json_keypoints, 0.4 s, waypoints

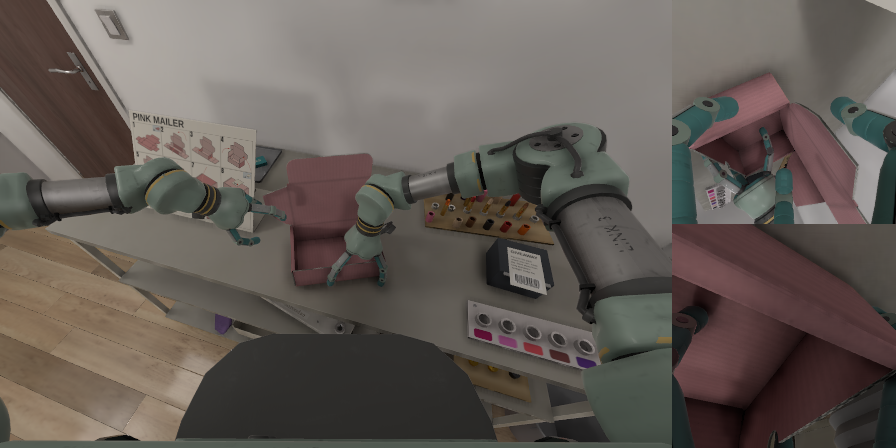R 456 -46 26, -14 17 -98, -99 -11 12, 137, tips 0 -78 146, 66 38 147, -66 37 147. L 525 180 145, 39 -46 -80, 87 46 16, 89, tips 0 53 146, 45 -26 147, -46 -26 146. Base. Head 0 49. Camera 101 2 618, 66 0 -75, 0 -100 0
{"right": {"points": [473.4, -66.0, 142.6, 533.7, -36.8, 15.9, 379.2, -54.8, 35.2], "thumb": [0.0, -77.7, 146.0], "index": [65.8, 37.7, 146.7], "middle": [-65.8, 37.5, 146.6]}, "left": {"points": [478.4, 236.1, 240.1, 573.0, 205.8, 153.3, 477.5, 155.2, 136.0], "thumb": [0.0, 53.1, 146.4], "index": [45.4, -26.0, 146.9], "middle": [-45.8, -26.4, 146.5]}, "base": [0.0, 0.0, 0.000], "head": [0.003, 0.851]}

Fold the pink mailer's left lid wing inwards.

{"right": {"points": [477.2, -66.8, 134.0, 532.3, -38.7, 4.5, 378.0, -56.7, 30.7], "thumb": [0.0, -78.7, 146.0], "index": [65.6, 37.8, 146.8], "middle": [-65.6, 38.0, 146.8]}, "left": {"points": [458.0, 201.8, 238.4, 552.9, 172.2, 151.6, 457.5, 120.7, 134.3], "thumb": [0.0, 53.2, 146.4], "index": [45.7, -26.1, 146.9], "middle": [-46.1, -26.5, 146.5]}, "base": [0.0, 0.1, 0.000]}
